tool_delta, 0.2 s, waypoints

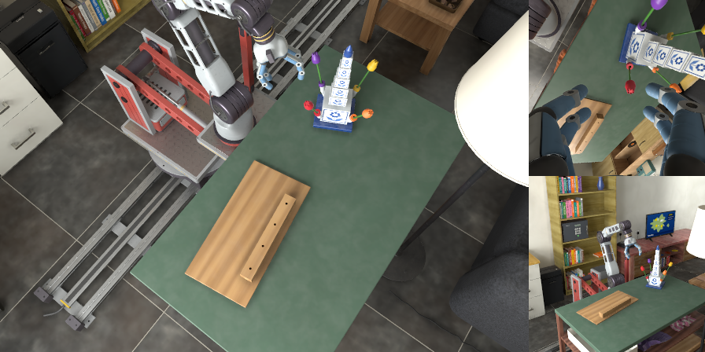R 40 1051 798, 35 92 -15, 94 -34 10, 78, tips 19 -47 147, 18 47 147, -18 47 147, -18 -47 147. Base. Camera 2158, -2 91 41, 100 2 0

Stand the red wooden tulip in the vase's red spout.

done
